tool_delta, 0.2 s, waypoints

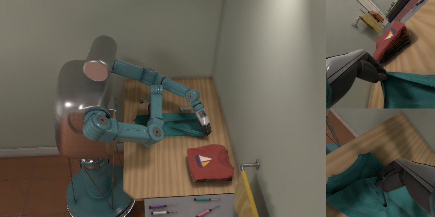R -43 1419 1330, 3 88 -47, -16 47 87, 0, tips 16 42 123, 22 56 125, 4 54 123. L 259 1397 1211, 24 96 -17, -42 26 87, 0, tips 16 -36 126, 21 -51 126, 5 -50 126. Base. Camera 2220, 1 71 71, 100 -2 0

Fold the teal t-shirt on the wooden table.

R500500500500500500501t501512495i499490496m500500500 L506494514497498501500t501477491i499515494m500508496
